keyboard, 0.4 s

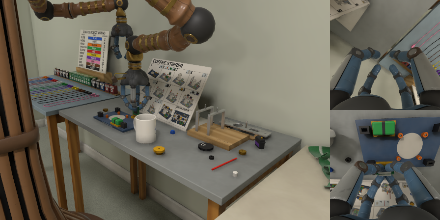R -135 378 1202, -1 100 0, 6 0 100, 14, tips 0 -18 177, 16 -3 177, -3 16 177, -17 3 177. L -242 186 1579, 0 100 0, -76 0 -65, 42, tips 0 31 179, 31 0 179, 0 -31 179, -31 0 179. Base. Camera 452, 0 31 95, 100 -1 0

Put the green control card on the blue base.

R> f9 x14
